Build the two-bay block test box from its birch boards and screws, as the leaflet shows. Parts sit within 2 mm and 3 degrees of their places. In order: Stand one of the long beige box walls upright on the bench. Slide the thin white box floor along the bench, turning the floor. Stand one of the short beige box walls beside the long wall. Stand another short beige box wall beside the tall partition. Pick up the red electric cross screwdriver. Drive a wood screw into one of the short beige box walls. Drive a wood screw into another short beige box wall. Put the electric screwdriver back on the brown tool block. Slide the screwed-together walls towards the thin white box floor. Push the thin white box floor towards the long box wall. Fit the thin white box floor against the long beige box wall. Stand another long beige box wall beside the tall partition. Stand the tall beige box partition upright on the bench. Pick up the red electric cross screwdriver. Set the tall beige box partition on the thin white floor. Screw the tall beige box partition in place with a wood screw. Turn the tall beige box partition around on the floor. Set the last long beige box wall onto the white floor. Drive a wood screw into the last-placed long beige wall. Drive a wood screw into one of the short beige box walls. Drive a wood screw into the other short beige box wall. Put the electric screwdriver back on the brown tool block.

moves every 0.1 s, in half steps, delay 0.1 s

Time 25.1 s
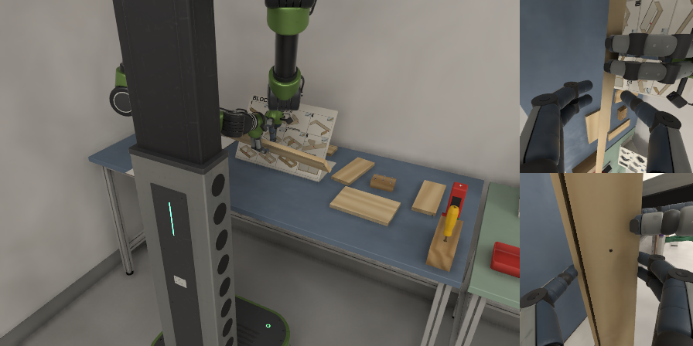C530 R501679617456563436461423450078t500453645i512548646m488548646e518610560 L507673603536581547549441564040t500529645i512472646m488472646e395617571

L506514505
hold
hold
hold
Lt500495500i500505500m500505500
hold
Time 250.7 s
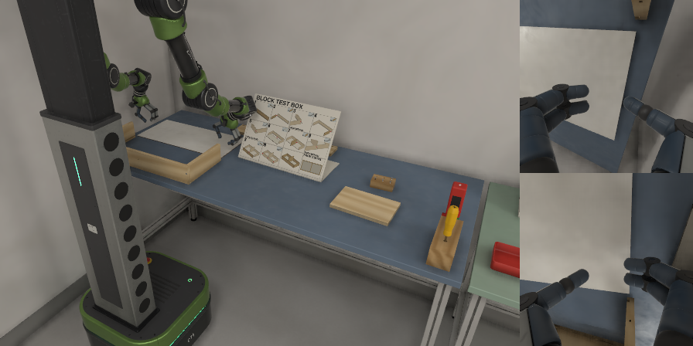C530 R457716696477597513585526454044t500469630i512530630m488530631e445629613 L354715752530594483418534545043t500531630i512470630m488471630e337628673

R509530491 L501530498
R508532493 L501532498503498499500
R505528494 L501528498
R504524495 L501524498
R502518495 L499518497
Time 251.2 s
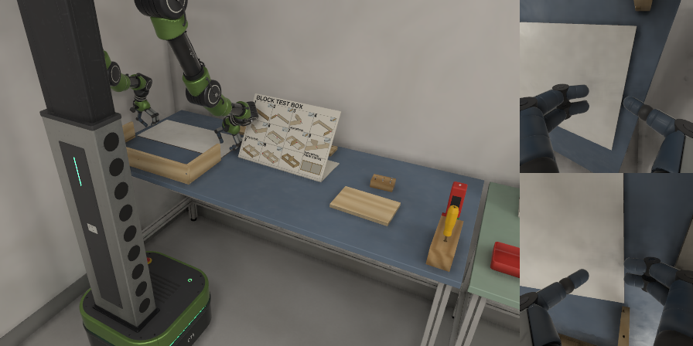C530 R458722695477597513585526454044t500469630i512530630m488530631e448627617 L354722752530594484418534545043t500531630i512470630m488471630e337627676

R502514496 L500514496
R499508497 L499508497
R499506497 L501506498
hold
hold
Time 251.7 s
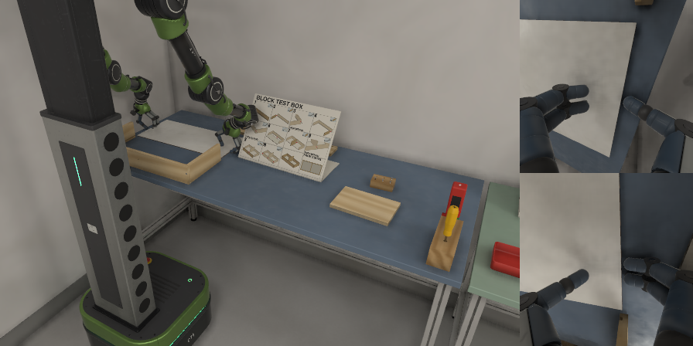C530 R459725694477597513585526454044t500469630i512530630m488530631e449625619 L354724752530594484417534545043t500530629i512470630m488471630e337626677

hold
R498498499 Lt500501500
R496498500 L502500496
R495498502 L504500495
R492498503 L507500494t500502501
R492498503 L508500493
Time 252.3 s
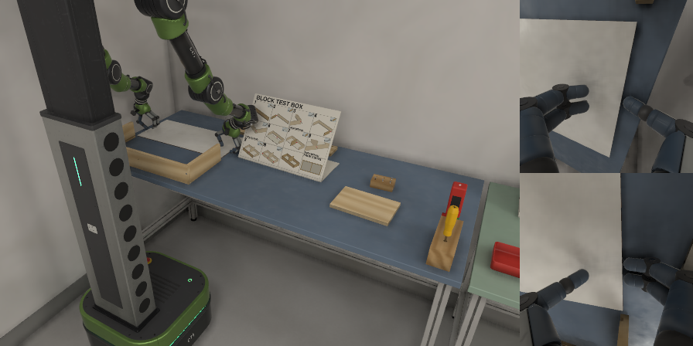C530 R458725695477597513585526454044t500469630i512530630m488530631e449625619 L354725752530594484417534545043t500531629i512470630m488471630e338626677

R490498502 L510500492
R490498502 L510500492
R493496501 L510500492
R493496501 L509500491t500501501
R494494499 L509500491
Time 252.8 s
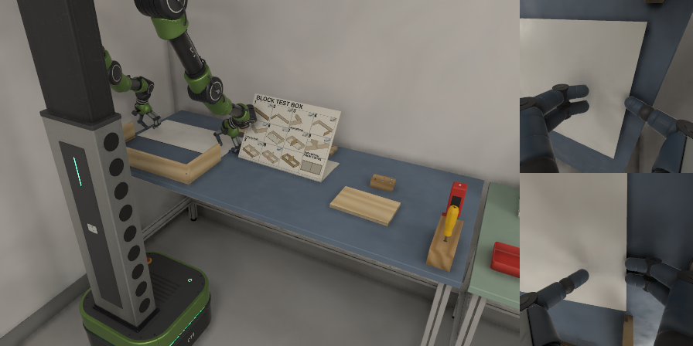C530 R457725695477597513585526454046t500469630i512532631m488532631e448626619 L356724751530594485417534545046t500533629i512470630m488471630e338627676

R496492500i500497500 L509500491
R496490498m500496499 L509500491t500497500
R496490498 L506498492t500496500
R497492497i500494499m500494498 L506498492t500495500
R498494495i500497499m500498499 L502494495t500496500
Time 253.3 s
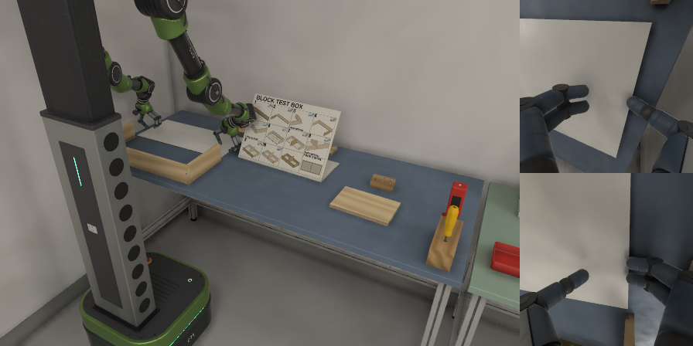C530 R456724696477597513585526454045t500469630i512530631m488530631e447627618 L357724750530594485417534545045t500532630i512470630m488471630e338628675

Ri500500499 L502492496t500497500
R498496495i500501500m500501501 L499490497
L498492495
Lt500501499
Ri500501500 L498496495
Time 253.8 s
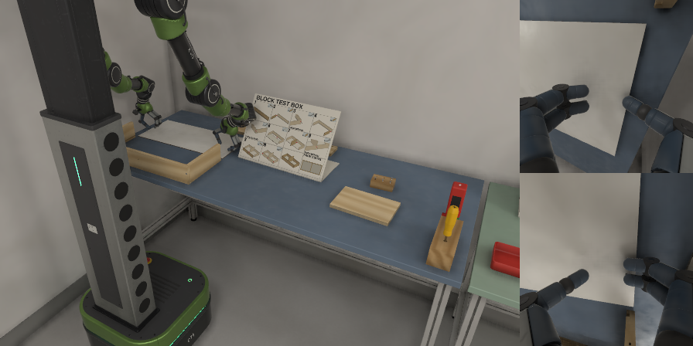C530 R456723695477597513585526454044t500469630i512529630m488530631e447627617 L357723750530594484417534545042t500529630i512470630m488471630e338628673

hold
Lt500501500
hold
hold
R499498493502500501500 L498498499
R495498487503500503500
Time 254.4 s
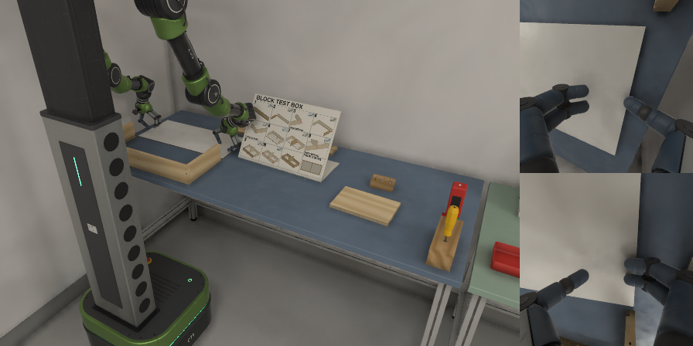C530 R456723695477597513585526454044t500469630i512530630m488530631e447627616 L357722750530594484418534545043t500531629i512470630m488471630e338628673

R492498479504500506500 L497498501
R489496475504500506500 L496498500
R489496471504500506500 L495498502
R489496466503500508500 L495498502
R495496467503500508500 L494498504
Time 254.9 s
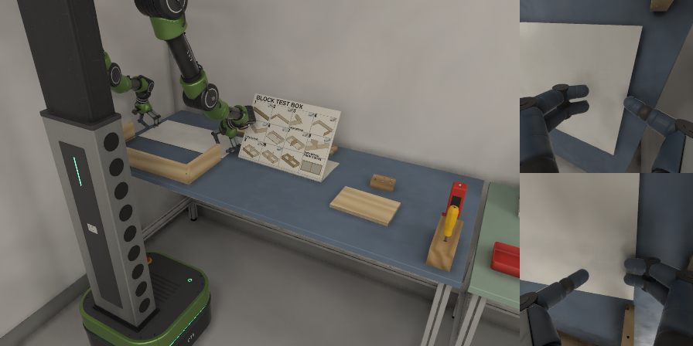C530 R454723690473595515583531454044t500469630i512530630m488530631e444630611 L356722750530594484418534545043t500531629i512470630m488471630e338628674

R502498470 L494498504
R507500475503500503500 L494500504
R509502480 L495502502
R509504484 L495504502
R508506488 L497506501
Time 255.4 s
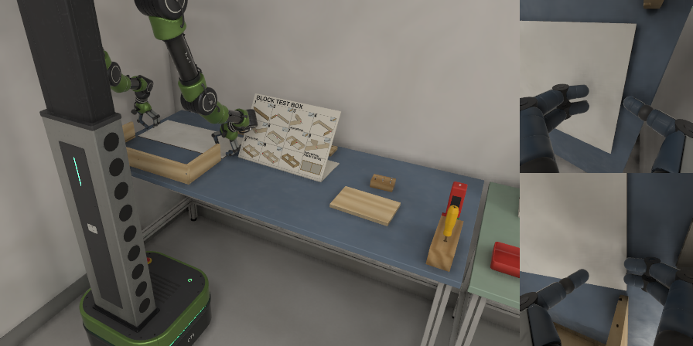C530 R455723685470594517582534455044t500469630i512530630m488530631e444631607 L355723751530594484418534545043t500531629i512470630m488471630e338627675

R505508494 L498506499
R502508496 L499508497
R501508498 L499506497
R499506497 L501506498
R501504498 L501502498
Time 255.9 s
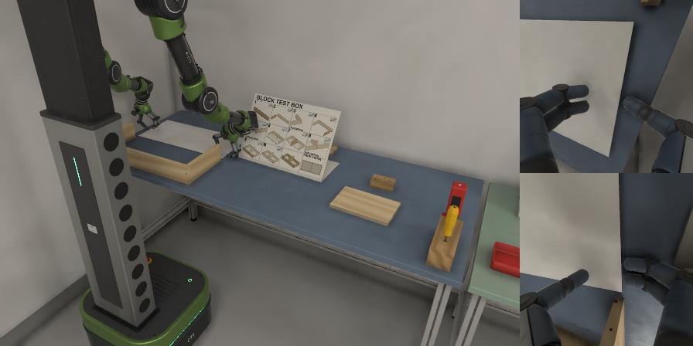C530 R455725684470594517582534455044t500469630i512530630m488530631e445631608 L355725751530594484417534545043t500530629i512470630m488471630e338627676

hold
Rm500501500 L501502498498502499500
Lt500502501
Ri500500501
L501500498500500500500
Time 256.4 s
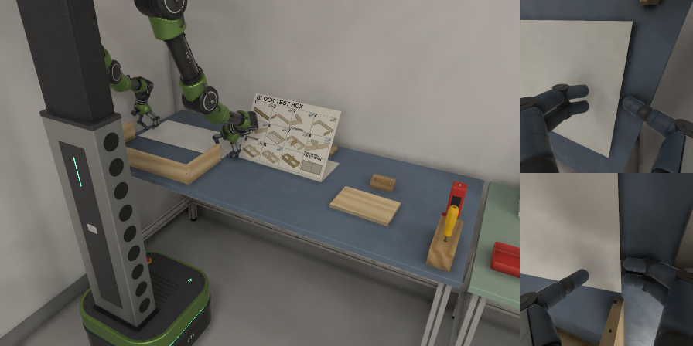C530 R456725684471594517582534455044t500469630i512530630m488529630e445631608 L355725751530594484418534545042t500530629i512470630m488471630e338626677

L502500496t500503502
R496502498i500501501m500502501 L504500495
R494502499 Lt500503502
R493502501 L508502493
R490502502m500502501 L510502492
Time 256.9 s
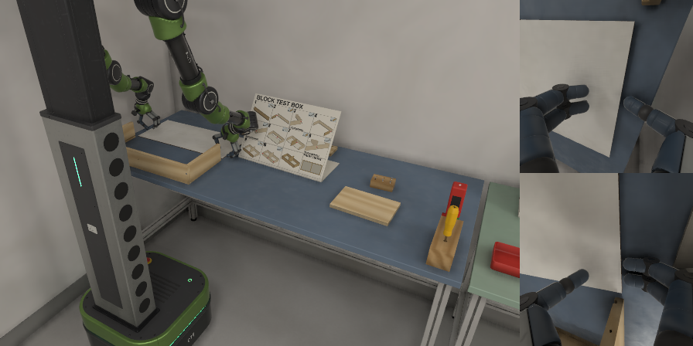C530 R455725685471594517582534455044t500469630i512529631m488530630e445631608 L355724751530594484417534545044t500531629i512470630m488471630e338627677

R488502503i500502501 L513504491
R487502505 L511504490
R485502504 L511504490
R485502504 L509504491
R485502504m500500501
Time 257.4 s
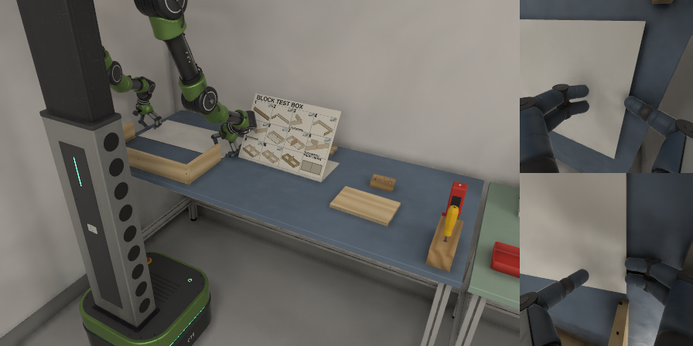C530 R454725686471594517583534455047t500469630i512532631m488532630e444631608 L358724750529594484417533546045t500533630i512470630m488471630e339627676

R482504505 L503504493
R480504506i500497501m500497501 L498506495
R478504505m500496501 L495506498t500498501
R476506505i500494500m500494501 L490506498
R476506505i500493500m500493500 L490506498t500496500
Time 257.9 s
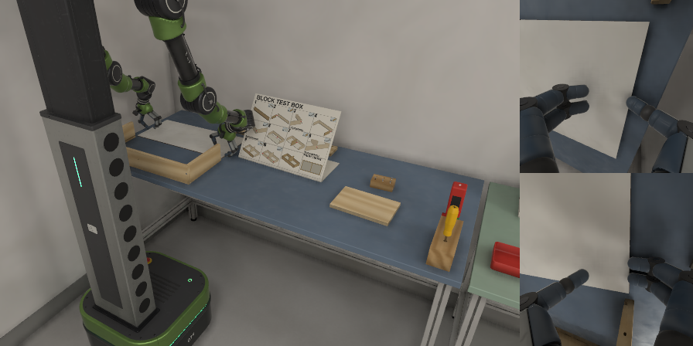C530 R452724687471594517583533455049t500469630i512535631m488535631e443631608 L357724751529594485417533546047t500534630i512470630m488471630e338627676

R479506504i500492500m500492500 L493506497
R481506503m500492500 L496508494t500495500
R486504502i500492500m500492500 L499508493t500495500
Ri500491499m500491500 Lt500494500
hold
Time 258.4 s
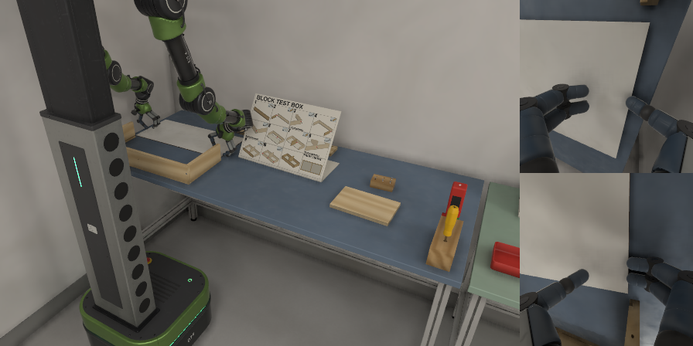C530 R450724687471594516583533454047t500469630i512533631m488533631e442631608 L355724752529594485417533546046t500534630i512470630m488471630e338627676

Ri500490499m500490499
Lt500493499
Ri500490498m500490499
R490504502i500490498m500490499 L504508491t500492499
R491504500i500489498 L503506493
R495504498m500489498 L501506494t500492499
R497504497 L500506496
R501502498 L500506496t500492498
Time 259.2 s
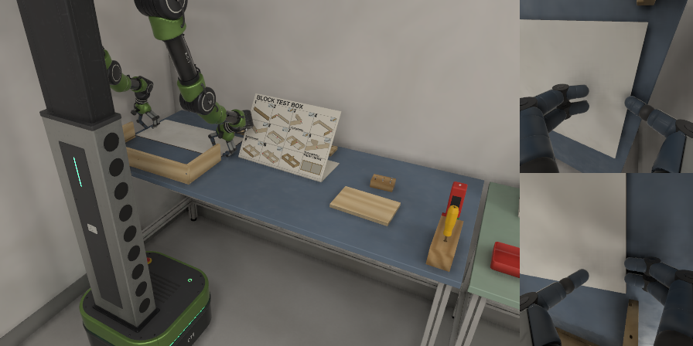C530 R451725687471594516583533455044t500469630i512529631m488529631e443631608 L354724752529594485417533546044t500531630i512470630m488471630e338627677

R503500499i500492498 L499506497
R507498503i500493498 L499504497
R509496509
R513496519i500496498m500496499 L502502496t500496500
R514496526i500498499m500497499 Lt500497500
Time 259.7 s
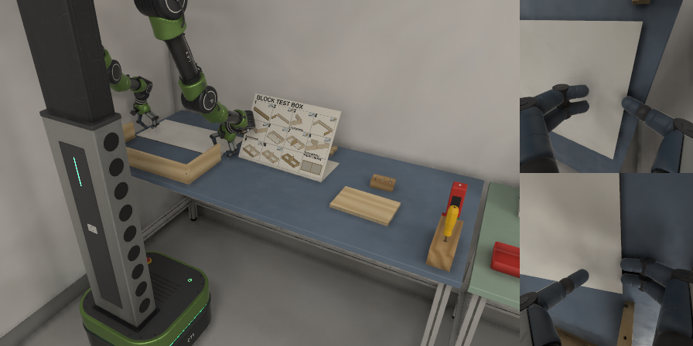C530 R453725688470594516582534455040t500469630i512525630m488525630e445630610 L354725753530594484418534545040t500528629i512470630m488471630e337626678

R515496531i500499499m500499499 Lt500498500
R514496528i500502500m500499499 Lt500499500
R512498523i500505501m500499499 Lt500500501
R508500517i500505501m500499499 Lt500501500
R504502511i500504501m500500499 Lt500502500
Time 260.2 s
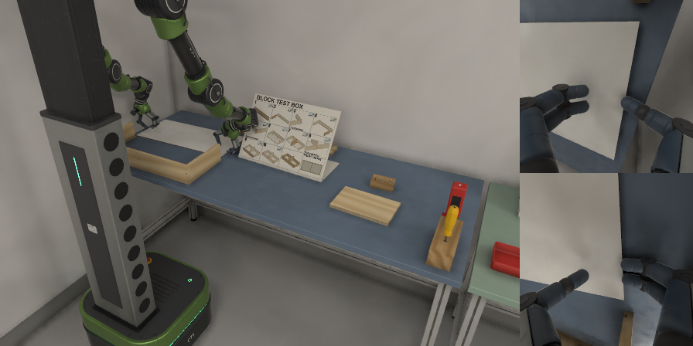C530 R456725694470594517582534455042t500469630i512528630m488527630e450626618 L354725753530594484418534545040t500527629i512470630m488471630e338626678

hold
Rm500501500 Lt500503501
Ri500502501
Rm500502501 Lt500504501
Rm500502501 Lt500503501
Ri500502501 Lt500503502
Ri500503501m500502501 Lt500503502
Lt500504502
R499500502m500503501 L502502496
R498500504
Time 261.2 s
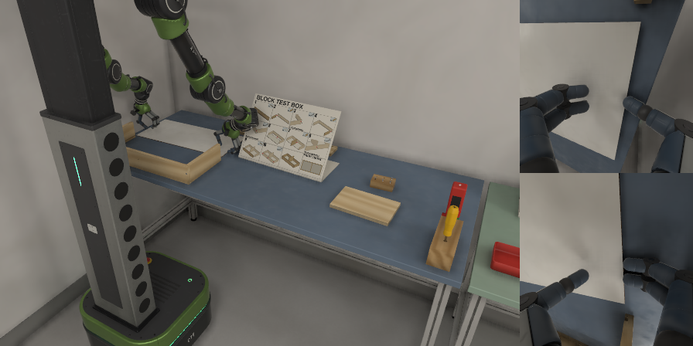C530 R456725694470594517582534455043t500469630i512529630m488528630e451625620 L354725752530594484418534545042t500530629i512470630m488471630e338626678

R497500507500498500500 L504502495498498499500t500504502
R496500509i500503502 L507502494t500504502
R496500514m500502501 L507502494
R496500514500498500500 L508504493500498500500
R494502513499496502500 L508504493
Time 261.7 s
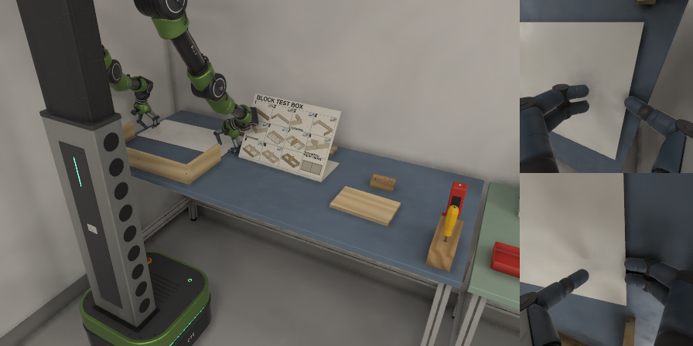C530 R456725696471594516583533455046t500469630i512531631m488532630e452622624 L355724752530594484417534544045t500532630i512470630m488471630e338626678

R493502510i500501501 L508504493499498497500
R494500508i500500501m500499501 L507504494t500500501
Rm500498501 Lt500498500
R492498503i500498502m500497502 L505504494t500497500
R491494500 L505500494t500496500
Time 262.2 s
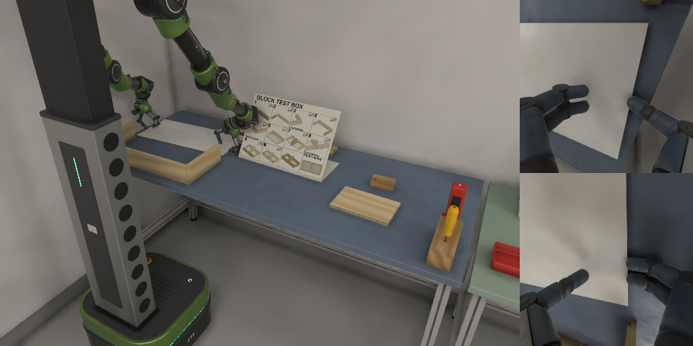C530 R456725698471594515584533456047t500469630i512533630m488533630e454619628 L355724752530594485416533544048t500535630i512470630m488471630e338626677

R491492500i500497502m500495501 L505498494t500495500
R492492499i500496501 L505496494t500495500
R493492497i500495500m500493500 L505494494t500493499
R493490492i500494499m500492499 L505494494t500492499
R492490488502502501500i500493498m500491498 L506494492t500491498
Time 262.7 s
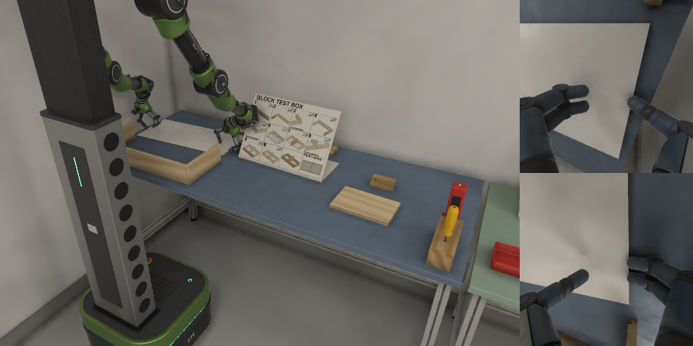C530 R456724699470594515584533456049t500469630i512534633m488534633e452622625 L355723752530594485417534543049t500536631i512470630m488471630e338627676

R492492483i500492498m500490497 L508494488500502500500t500490498
R495494482502504501500i500492497m500490496 L508496486500504500500t500489497
R495496482i500492497m500490496 L509498484t500488497
R494496484i500491496m500489496 L510498487t500487496
R494496489 L509500489499502497500t500487496
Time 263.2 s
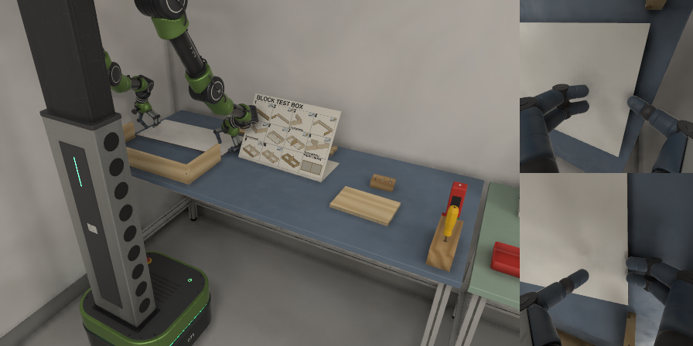C530 R456723695471594516583533455047t500469630i512532632m488533632e449626618 L356722751530594484417533545048t500536631i512470630m488471630e338628674

Rm500489496 Lt500486495
Ri500491496 L508500493t500485495
Rm500489496 Lt500485495
Lt500485495
Ri500491497m500488497 Lt500484494
Rm500488497
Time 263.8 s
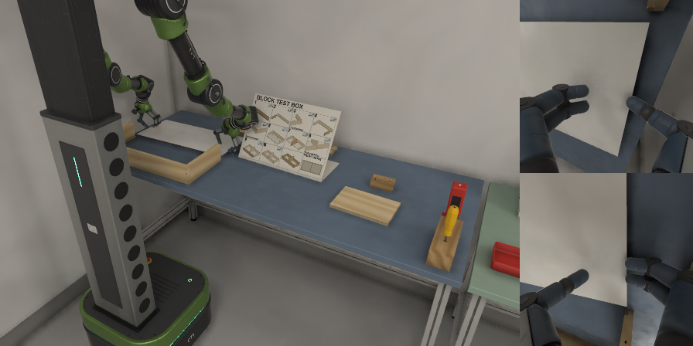C530 R456723694471594516583533455046t500469630i512531631m488532630e449627617 L356722750530594484417534545046t500534630i512470630m488471630e338628674

Ri500490497 Lt500483494
R489498500
R488498497 L507500490
R486498496m500487497 Lt500483494
R487498494i500489497 L506500487t500483494
R485498493 Lt500483494
R484498493i500489496m500486496 L508500488t500483494
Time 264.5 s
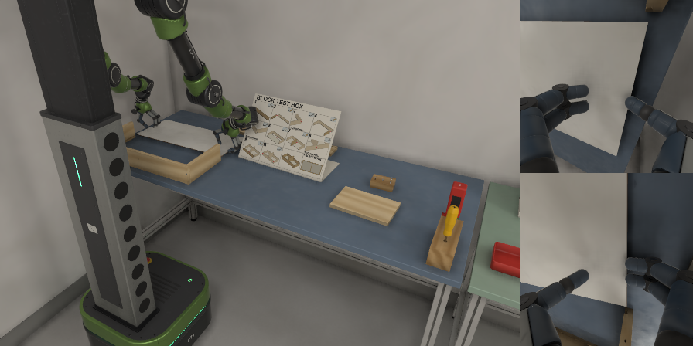C530 R455723693471594516583533455046t500469630i512531631m488532630e447628615 L356722750530594484417534545045t500532630i512470630m488471630e338628673

R484498493 L508500488t500483494
R485498493i500488496 L508500488
R484498493 L506500487t500482493
R484498493m500486496
R485498493 L508500486
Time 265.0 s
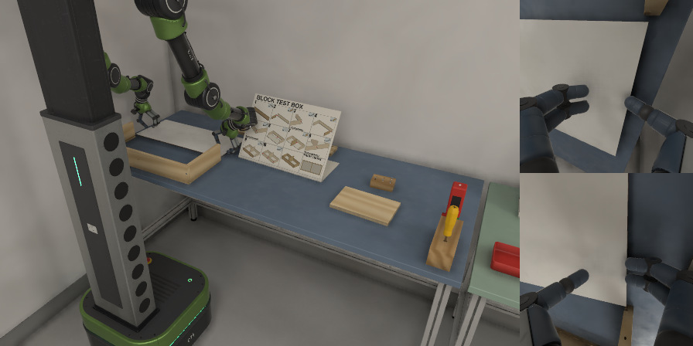C530 R454723691471594516583533455046t500469630i512531631m488531630e446629612 L355722750530594484417534545044t500532630i512470630m488471630e337629673

R486498496501500503500i500487496m500485496
R487498499
L509500489
hold
R488498501i500487496m500485496
hold
